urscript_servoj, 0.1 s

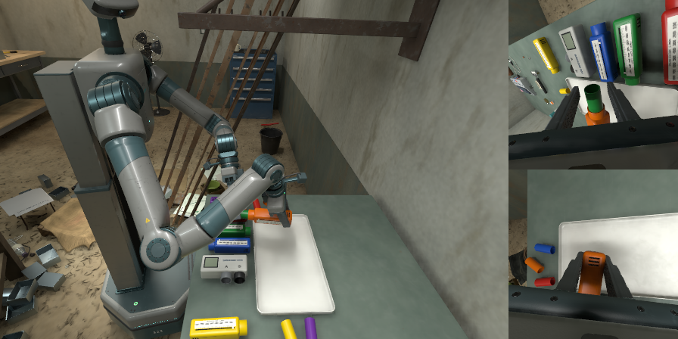R joints 15 45 1 114 -126 98 42, 567 -433 144, 37 16 -92, -33 -90 -28, 39. L joints 53 -12 -81 93 -135 66 -99, 409 -377 136, 5 -65 -76, 29 74 -61, 56. Torso joints 791. Camera 279 -1028 759, 22 81 -54, 97 -24 4
servoj([0.2607, 0.7865, 0.0186, 1.9976, -2.1932, 1.7137, 0.7350]) # right
rq_move(177) # right
servoj([0.9169, -0.2008, -1.4093, 1.6282, -2.3564, 1.1587, -1.7346]) # left
rq_move(144) # left
set_torso([0.791])

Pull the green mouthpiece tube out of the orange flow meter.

servoj([0.2615, 0.7866, 0.0187, 1.9968, -2.1919, 1.7148, 0.7351]) # right
rq_move(197) # right
servoj([0.9172, -0.2016, -1.4062, 1.6219, -2.3465, 1.1570, -1.7497]) # left
rq_move(224) # left
